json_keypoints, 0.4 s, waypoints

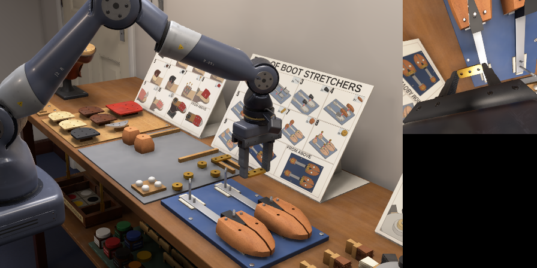R 532 -323 75, 0 0 -100, -100 6 0, 57. Base. Camera -248 -1079 577, 59 72 -36, 78 -63 2
{"arm": {"points": [531.8, -323.1, 195.1, 570.5, -325.2, 75.1, 493.3, -320.5, 75.1]}, "base": [0.0, 0.0, 0.000]}

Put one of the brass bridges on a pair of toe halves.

{"arm": {"points": [493.1, -407.6, 199.5, 527.2, -409.7, 79.6, 459.7, -405.6, 79.4]}, "base": [-0.5, -0.7, 0.000]}
